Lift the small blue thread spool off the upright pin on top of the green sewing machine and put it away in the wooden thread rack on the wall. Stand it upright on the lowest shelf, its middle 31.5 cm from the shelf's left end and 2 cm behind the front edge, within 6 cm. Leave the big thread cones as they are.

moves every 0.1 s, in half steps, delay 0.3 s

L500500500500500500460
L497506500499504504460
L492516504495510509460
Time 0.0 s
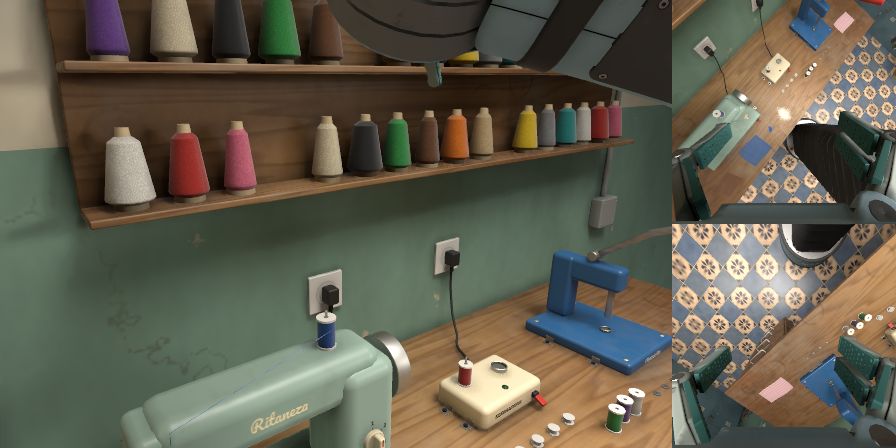C517 R710564413500600500402500518120e699525357 L543498374526590534595484472120e511485311

L487528507493516515460
L482538509492522519477
L478544511491526524500
L476546511491528526500
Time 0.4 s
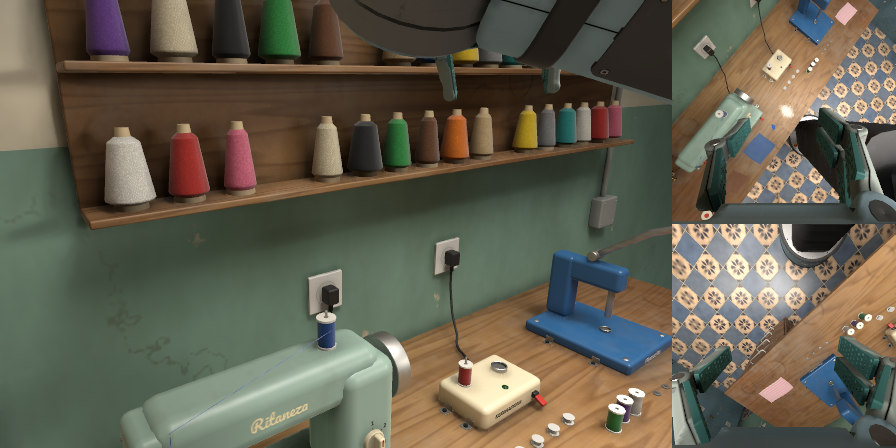C517 R710564413500600500402500518120e699525357 L541500375523592531594487467073e511484312

L477546509490528528500
L478546511490528528500
L478546511490528528500
L478544511491528526500
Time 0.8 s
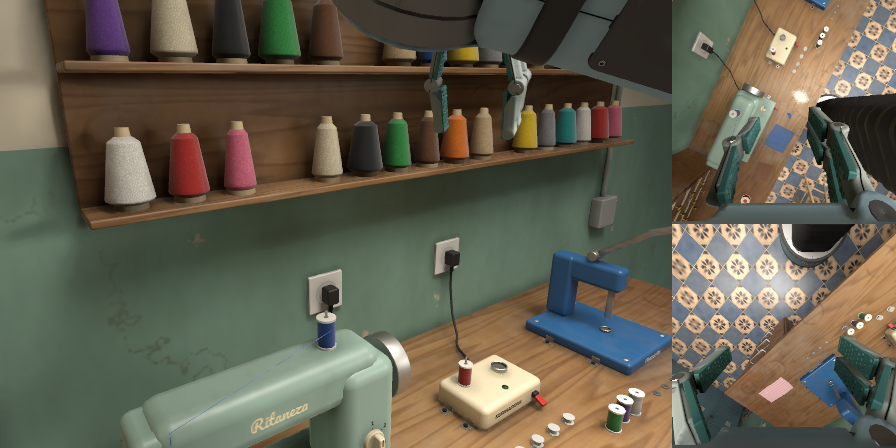C517 R709564414500600500402500518120e699525357 L537510377512597521587500450061e512483315

L477544512491528526500
L474546513491528526500
L477544512491526526500
L477544512491528526500
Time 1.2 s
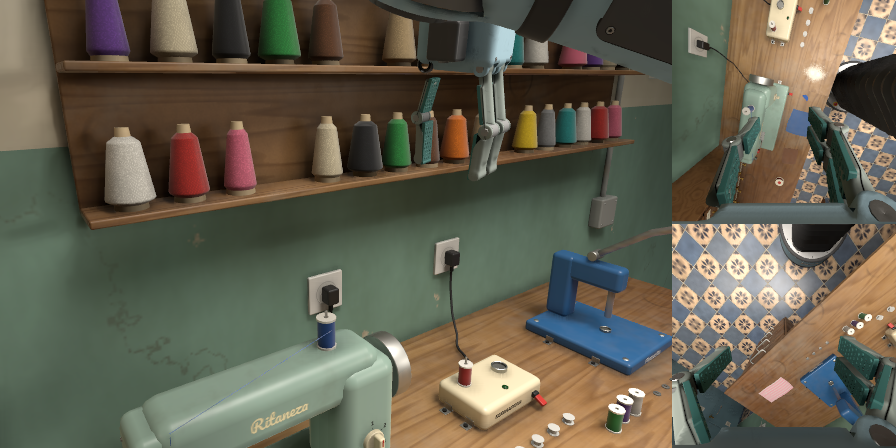C517 R710564414500600500402500518120e699525357 L532520379496599512573511432061e513480318

L477544512491528526500
L477546512491528526500
L479544514491528526500
L479544514490530525500
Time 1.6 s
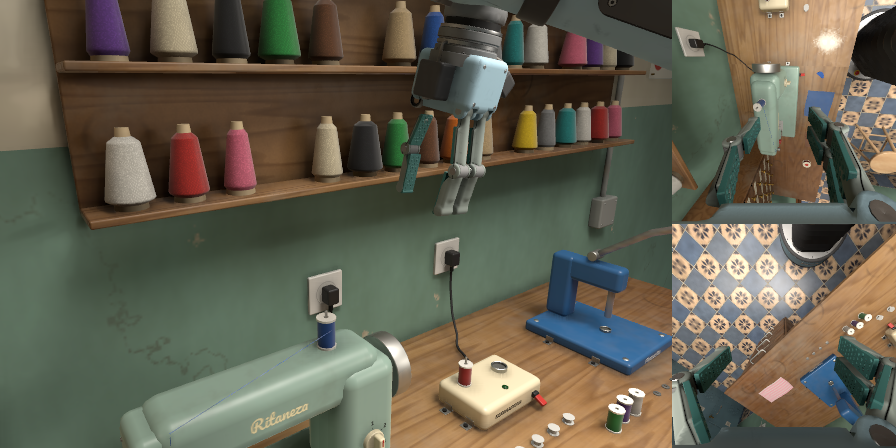C517 R709564414500600500402500518120e699525357 L527531382479598507555517418061e515477322

L477544515490530525500
L477544515491528526500
L479544514493528525500
L479544514493530525500
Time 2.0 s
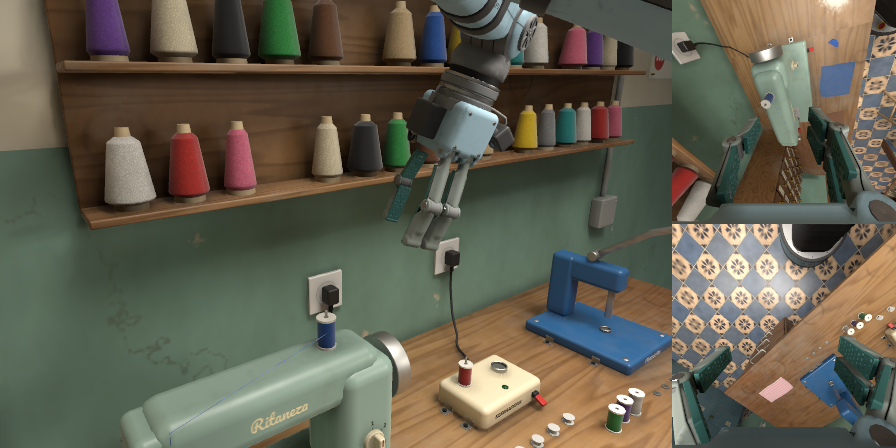C517 R709564414500600500402500518120e699525357 L521541385462592505532518407061e518475328

L479544514491530526500
L479544514491530526500
L480544515491528524500
L480544515491528524500
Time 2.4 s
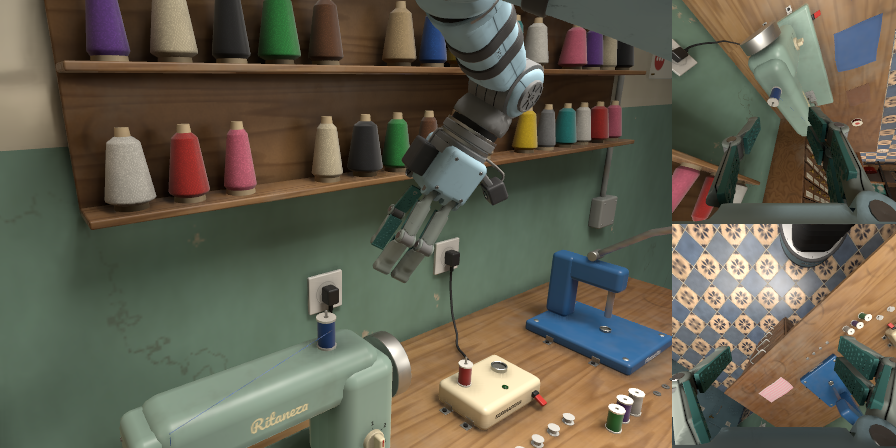C517 R709564414500600500402500518120e699525357 L516551388446584508509515402061e521474335

L480544515491528524500
L484538513492526522500
L487530510495520516500
L492522506496516512500
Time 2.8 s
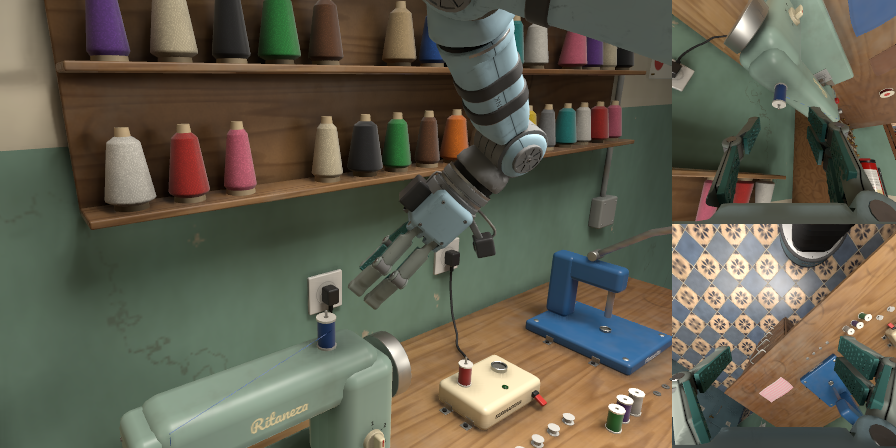C517 R709564414500600500402500518120e699525357 L511561391433573514486507401061e526476345

L496514505498510506500
hold
hold
hold
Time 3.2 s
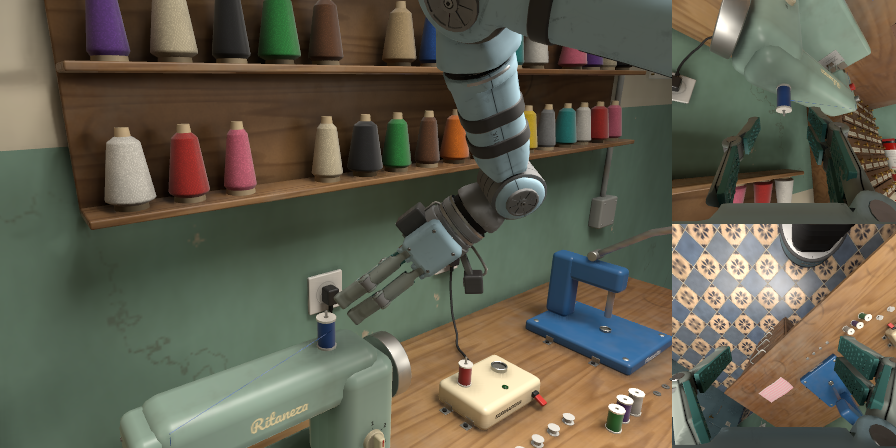C517 R709564414500600500402500518120e699525357 L508567393427566521473500404061e530479353

hold
L490514502
L482528506
L475534508
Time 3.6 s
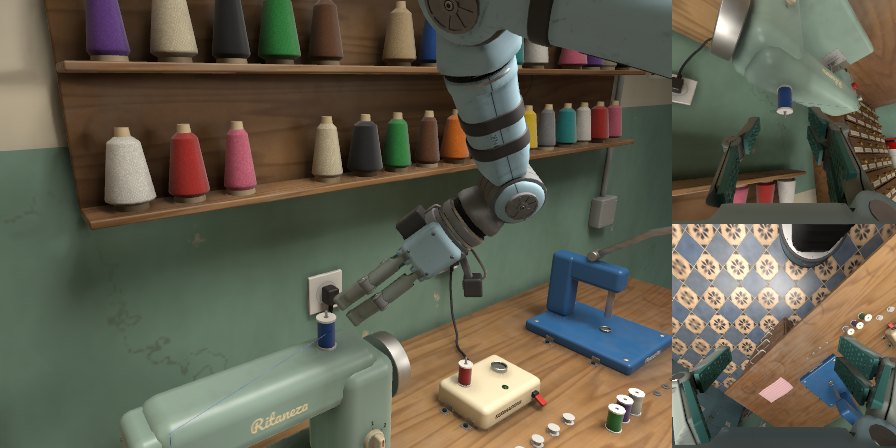C517 R709564414500600500402500518120e699525357 L508567393428566521472500404061e530480353

L474534510
L472532509
L474528507
L479520506
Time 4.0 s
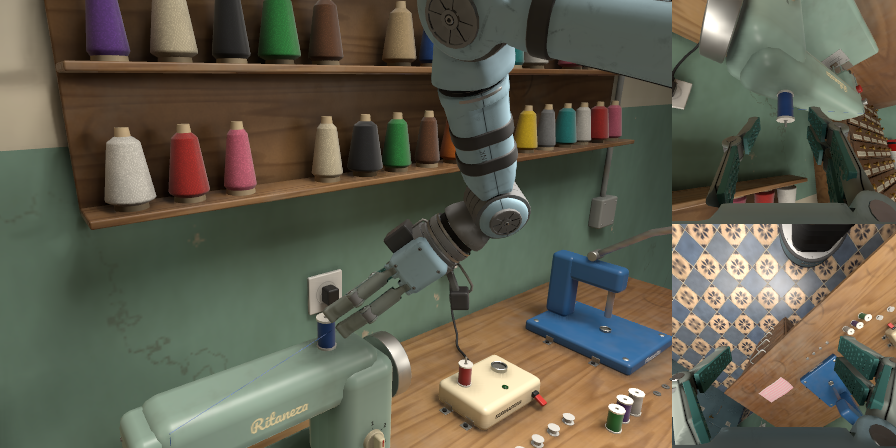C517 R710564414500600500402500518120e699525357 L504573395427566521472500404061e531483355

L486514504
L492508501
hold
hold
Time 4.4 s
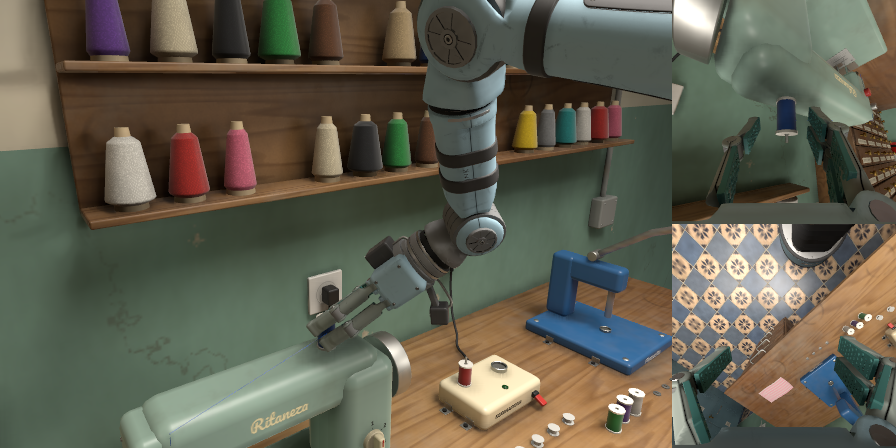C517 R709564414500600500402500518120e699525357 L499578396427566521472500404061e532487358

hold
L500500500500500500460
L500500500500500500460
L500500500500500500460
L500500500500500500460
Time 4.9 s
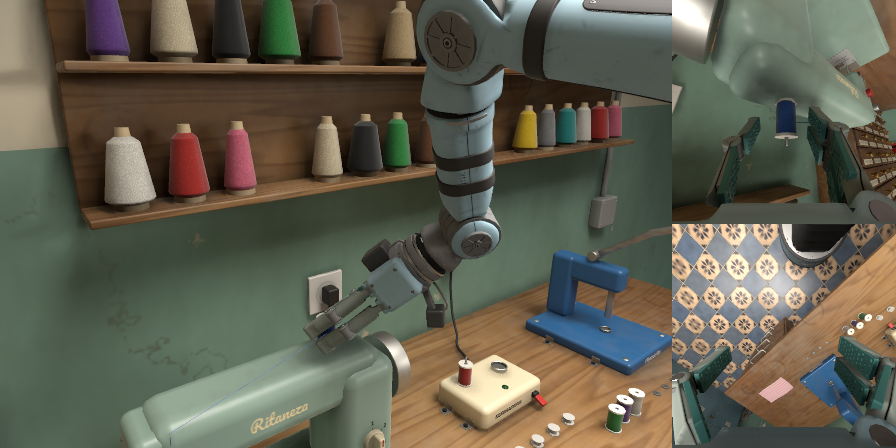C517 R709564414500600500402500518120e699525357 L498579396428566521472500404061e531488358

L502498501500500500471
hold
L502488501
L502470501
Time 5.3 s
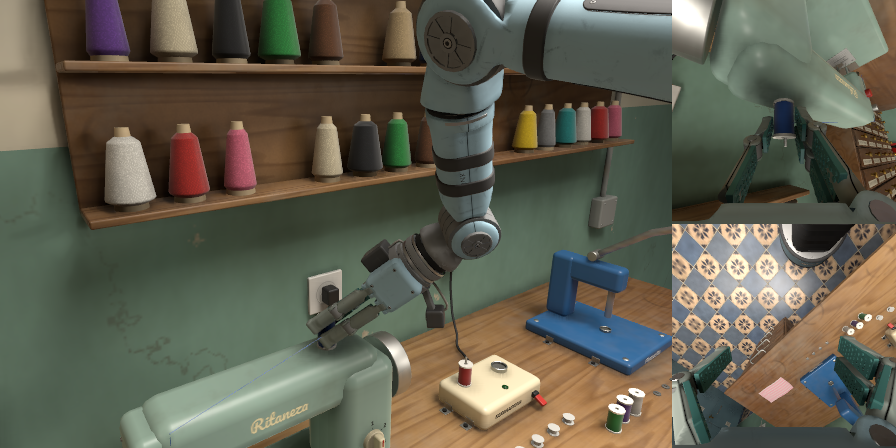C517 R709564413500600500402500518120e699524357 L498579396428566521472500404027e531488358

L502450501
L500432503
L501422506
L500416513503504503500
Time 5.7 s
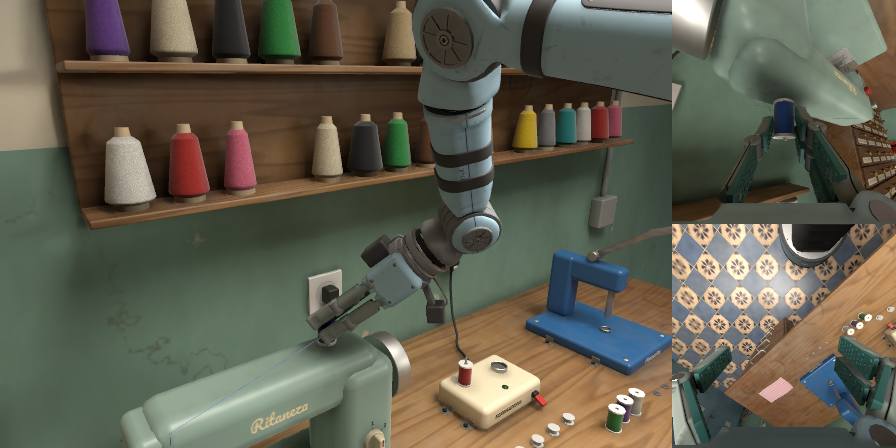C517 R709564414500600500402500518120e699524357 L498577396428566521472500404027e530487355

L499412533502510504500
L496412556500522503500
L492418573500532503500
R500500500 L490426582502538501500
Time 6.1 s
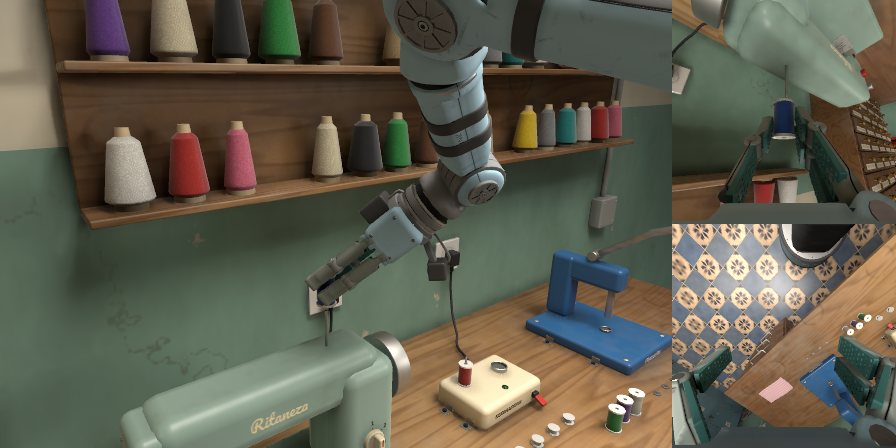C517 R709564413500600500402500518120e699524357 L498561397429567522471500404027e522483344

L487436582502540501500
L487440582502542501500
L485446578502540501500
L483452574503538500500
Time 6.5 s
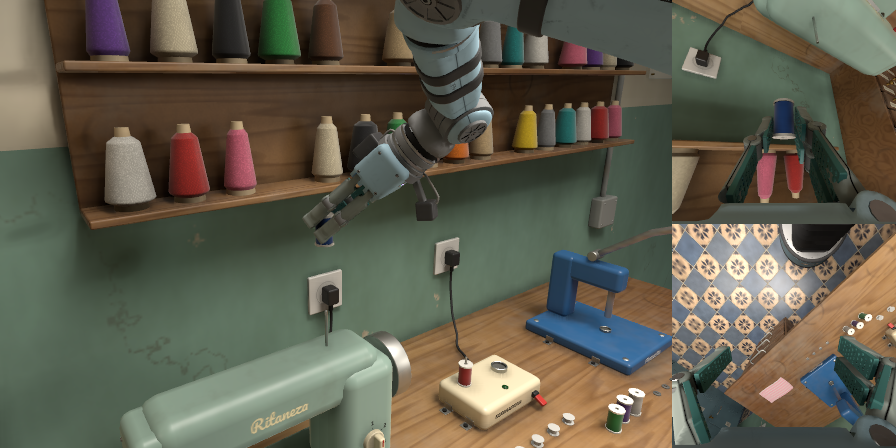C517 R710564414500600500402500518120e699525357 L497544411434566535452499412027e522477340

L484460564504530501500
L484470549504518501500
L486482530503508503500
hold
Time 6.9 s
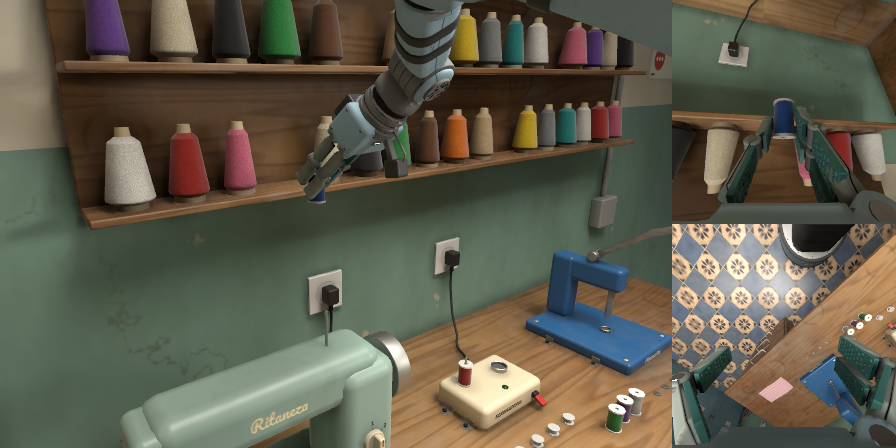C517 R709564413500600500402500518120e699525357 L494534427447567551430499428027e525473342

L500498503502502501500
hold
hold
hold
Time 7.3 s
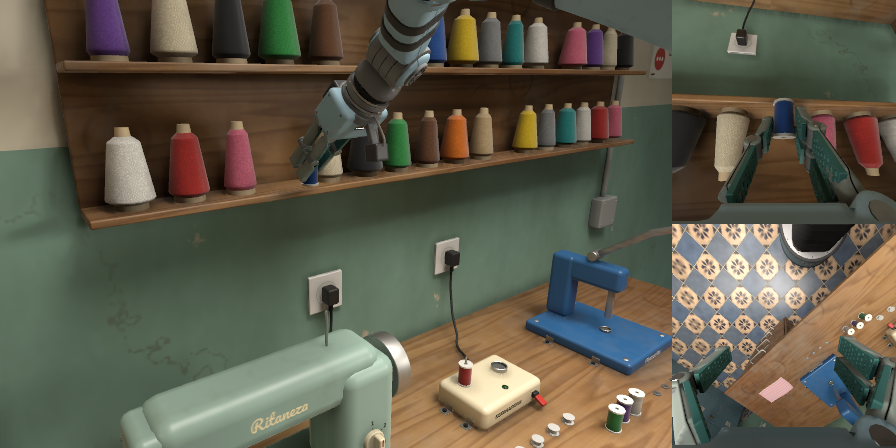C517 R710564414500600500402500518120e699525357 L491530434450566557425499434027e528472345

L489500514
L478500531
L473502540500500500500
L473504543
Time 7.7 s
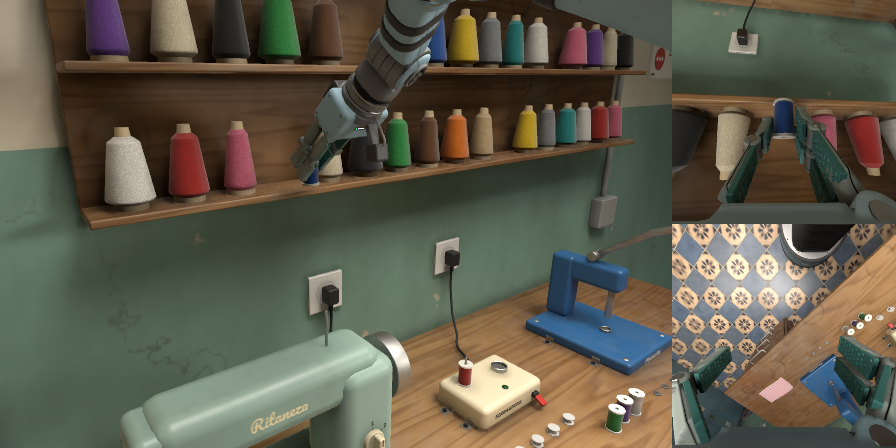C517 R710564413500600500402500518120e699525357 L491530434451566557424500435027e528472345

L476508539
L482512532
L489514520
L495514509
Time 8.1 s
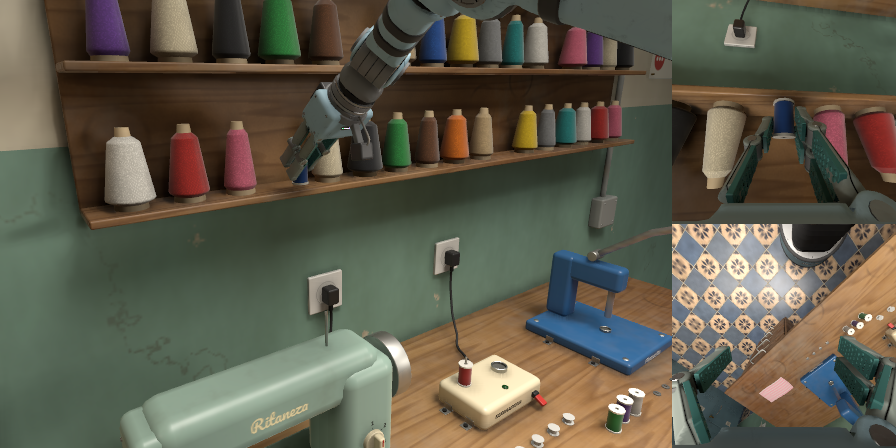C517 R710564413500600500402500518120e699525357 L486531442451567556424500435027e534476355

L499508502
hold
hold
R499500502
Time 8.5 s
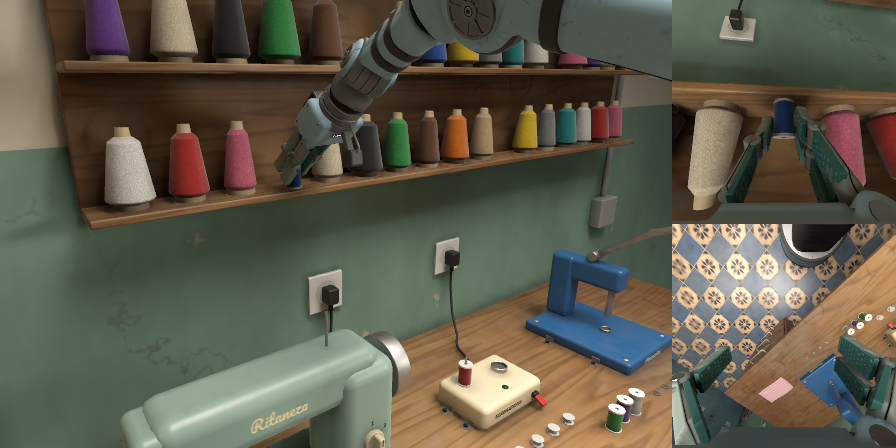C517 R710564414500600500402500518120e699525357 L483534446451566557424500435027e537482361

L500504500500500500520
hold
hold
hold
hold
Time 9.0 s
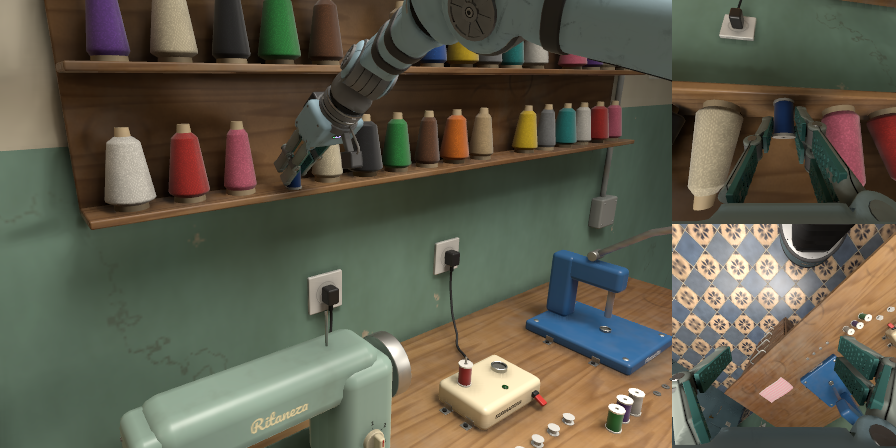C517 R710564413500600500402500518120e699525357 L483534446450565557424500435027e537482361

hold
hold
hold
L503496497
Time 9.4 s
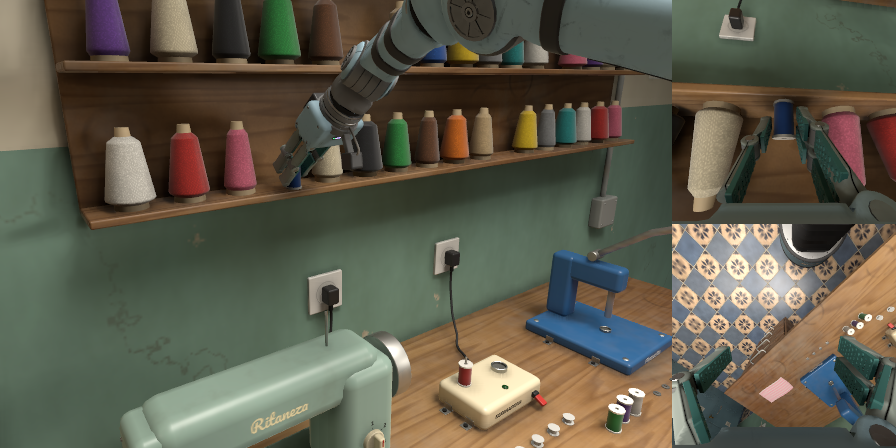C517 R710564413500600500402500518120e699525357 L483534446450565557424500435038e537482361

L509492489
L518486478498500499500
L530480463
L540478448
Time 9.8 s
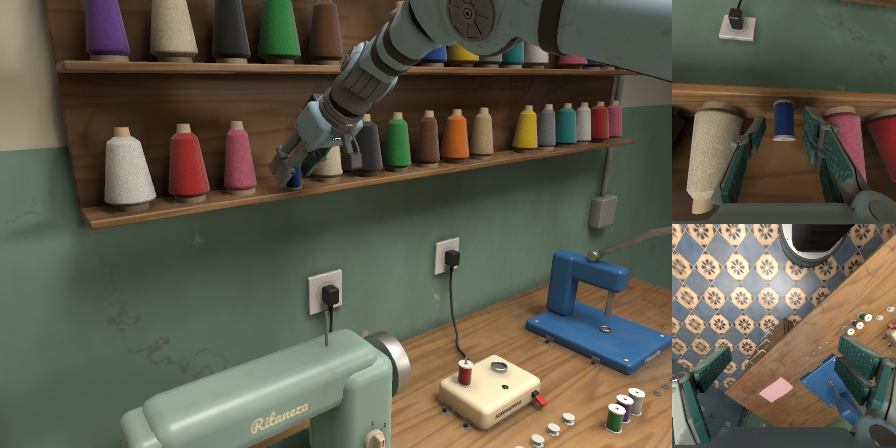C517 R710564414500600500402500518120e699525357 L483534446451565557424500435047e537482361

L550476438
L557478433
L555482436
L547488445
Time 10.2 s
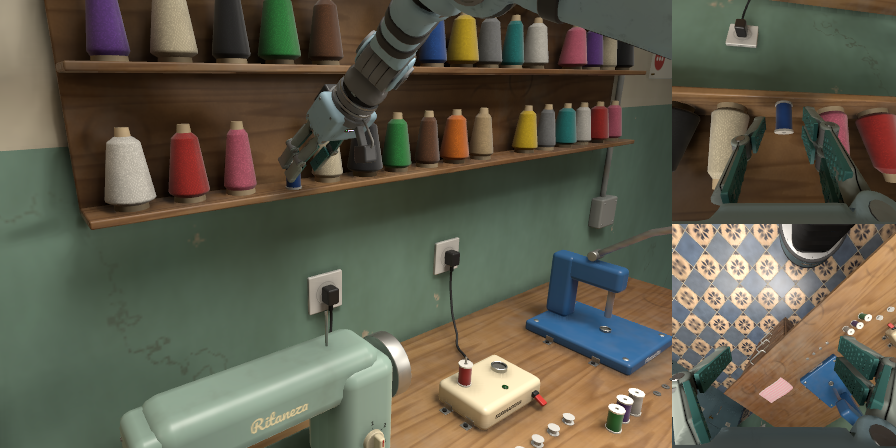C517 R710565414500600500402500518120e699524357 L489530439451565557424500435047e532473351

L536494459
L524498473
L511500486
hold
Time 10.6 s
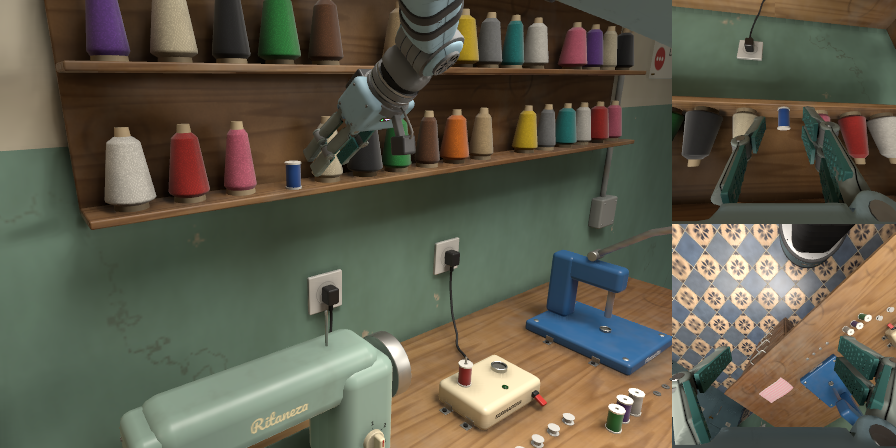C517 R710564413500600500402500518120e699524357 L500526426451565558424500435047e522472336

L500500497500500500500
hold
hold
hold
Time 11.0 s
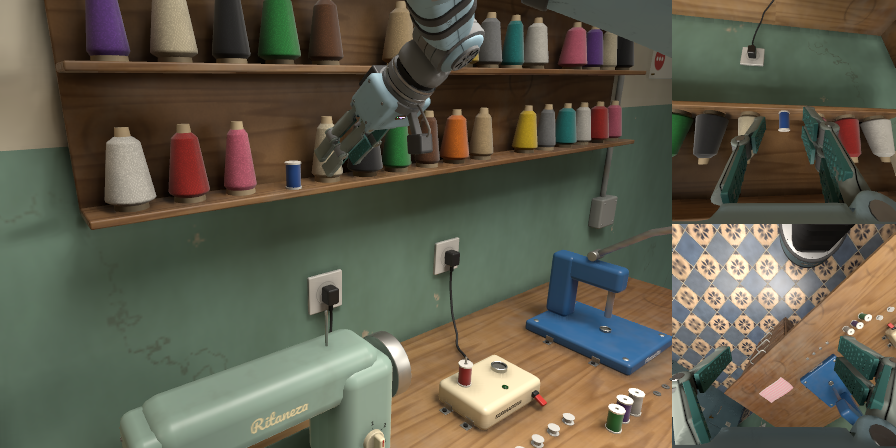C517 R710564414500600500402500518120e699525357 L504526423451566557424500435047e520473332

hold
hold
hold
hold
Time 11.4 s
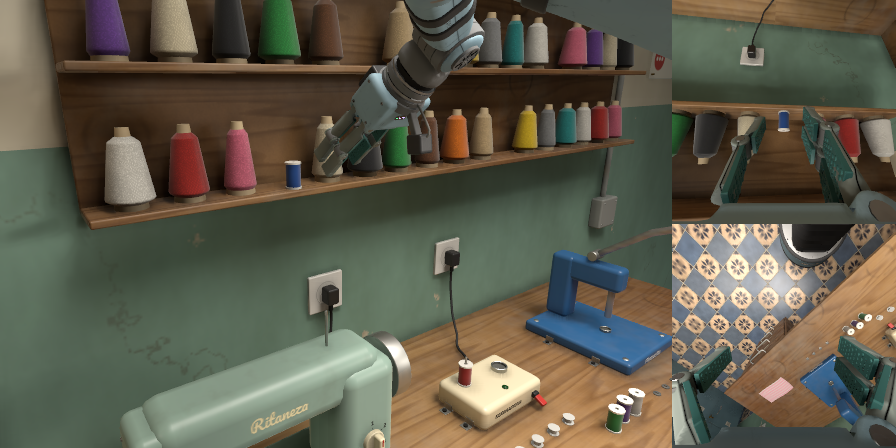C517 R710564413500600500402500518120e699525357 L503525423451565558424500435047e520474332

hold
hold
hold
hold
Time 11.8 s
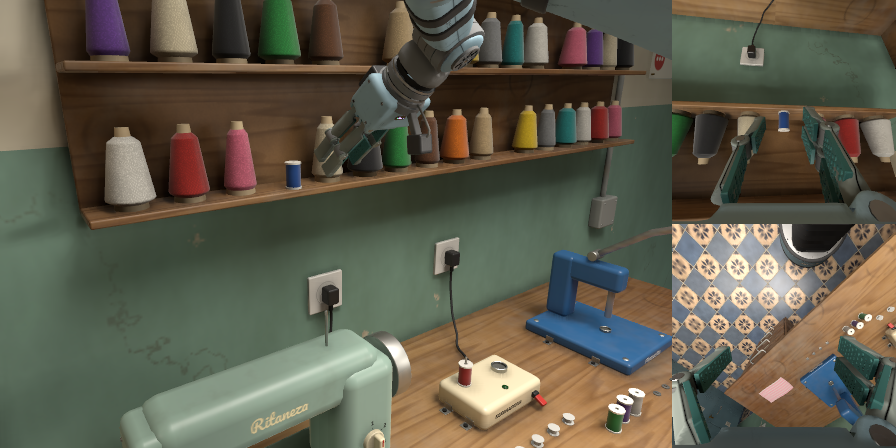C517 R710564414500600500402500518120e699525357 L504525423451565558424500435047e520474332

hold
hold
hold
hold
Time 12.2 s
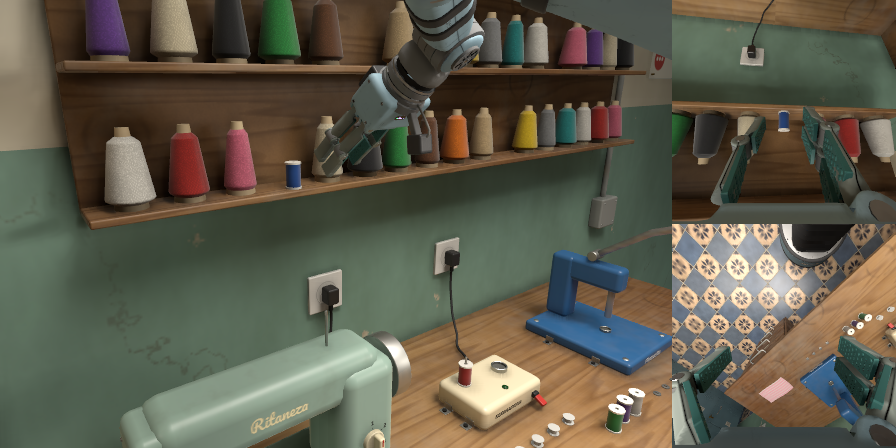C517 R710564414500600500402500518120e699525357 L504526423451565558424500435047e520474332

done
